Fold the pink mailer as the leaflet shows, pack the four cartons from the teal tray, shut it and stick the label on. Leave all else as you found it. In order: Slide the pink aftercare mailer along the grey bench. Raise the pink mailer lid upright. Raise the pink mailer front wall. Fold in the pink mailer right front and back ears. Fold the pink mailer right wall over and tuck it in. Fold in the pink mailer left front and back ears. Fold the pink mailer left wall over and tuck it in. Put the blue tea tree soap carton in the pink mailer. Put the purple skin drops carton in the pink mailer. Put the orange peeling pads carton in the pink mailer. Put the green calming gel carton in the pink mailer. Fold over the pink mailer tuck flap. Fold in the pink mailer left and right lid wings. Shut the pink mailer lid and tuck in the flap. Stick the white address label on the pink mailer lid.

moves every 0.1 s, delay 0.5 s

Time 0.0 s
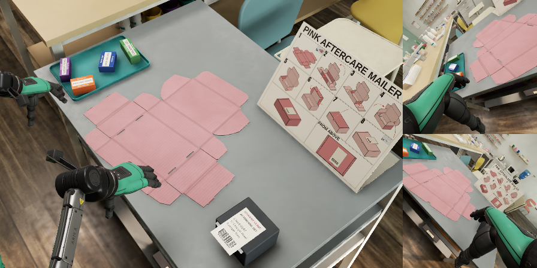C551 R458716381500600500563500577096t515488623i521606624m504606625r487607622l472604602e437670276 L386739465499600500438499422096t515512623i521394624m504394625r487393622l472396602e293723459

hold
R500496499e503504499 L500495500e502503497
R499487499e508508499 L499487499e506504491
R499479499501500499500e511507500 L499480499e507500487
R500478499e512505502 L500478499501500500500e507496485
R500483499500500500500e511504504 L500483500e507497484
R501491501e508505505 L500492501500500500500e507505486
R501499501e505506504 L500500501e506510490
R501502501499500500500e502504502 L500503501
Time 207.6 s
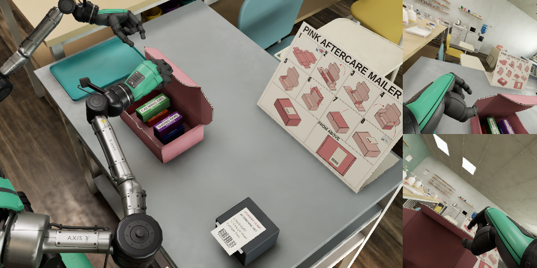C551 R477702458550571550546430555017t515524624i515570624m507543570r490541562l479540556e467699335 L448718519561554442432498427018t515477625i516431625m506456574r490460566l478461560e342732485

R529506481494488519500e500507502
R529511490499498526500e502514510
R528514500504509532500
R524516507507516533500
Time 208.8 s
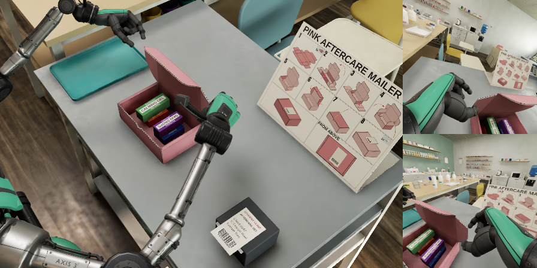C551 R505714443462573557572484568018t515523624i515570625m507543574r490541566l479540559e466698326 L449718519561554442432498427018t515477625i516431625m506456574r490460566l478461560e342732485

R500499500500500500500
hold
hold
R496505505500498499500t500504500i500497500e501500503 L507505494500502500500t500493499i499503500
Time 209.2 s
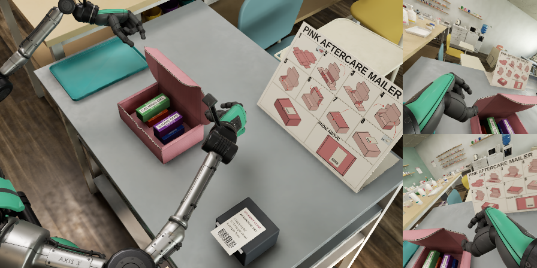C551 R510718447457555572587503550018t515523624i515570625m507543574r490541566l479540559e466700327 L449718519561554442432498427018t515477625i516431625m506456574r490460566l478461560e342732485

R492510511501496498500t500505500i500496500e501503508 L513510488501503499500i499504500
R491512514502495498500i500495500 L517513487501503499500t501494500i500505500
R492511513502496498500t500504500i500495500 L516511488501502499500t500496500i500505500
R495507508501497499500t500504500i500495500 L509507492t500497500i500505500
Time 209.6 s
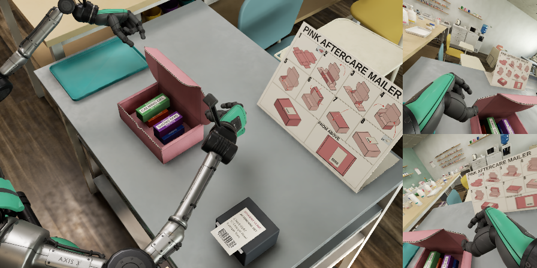C551 R510717447457555572587504550018t515523624i515570625m507543574r490541566l479540559e466700327 L448718519561554442432498427018t515477625i516431625m506456574r490460566l478461560e342732485

Ri500495500 Lt500496500i500505500
Rt500504500i501495500 Lt500496500i501506500
Rt500504500i501495500 Lt500496500i501506500
Rt500504500i501495500 L500500500t500496500i501506500
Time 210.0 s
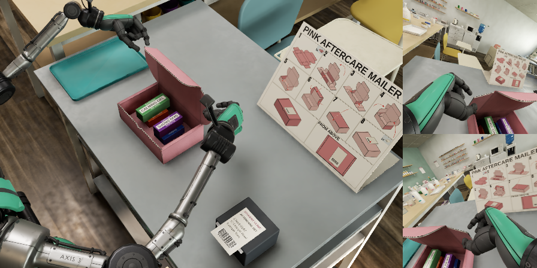C551 R507721451454555570584501554012t515528624i515567625m507543574r490541566l479540559e466702330 L453721515559554441430499429010t515470624i515434625m506457574r490460566l478461560e344733484

Rt499504500i500495500 Lt500496500i501506500
Rt499504500i500495500 Lt500496500i501505499
R499499500500502500500t500504500i501495500 L499499499500499500500t500495500i500503499
R496500498500509500500t500504500 L497500497500492500500t501493497i501508497r500500499
